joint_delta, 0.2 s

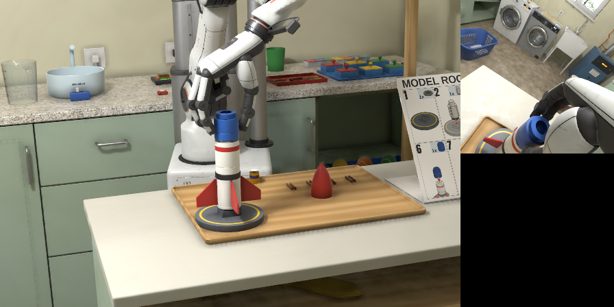R joints -21 19 77 -71 106 66, 652 75 221, 4 0 -100, 26 -97 1, 48, tips 21 33 177, 34 103 178, 9 100 178, -15 61 79, -31 59 73. Torso joints 368. Base. Camera 2207 110 602, -96 -2 -28, -1 100 -3

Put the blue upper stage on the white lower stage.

R497492473482538461506t500494500i500505500m500505500r500499502l501499502 B500500500
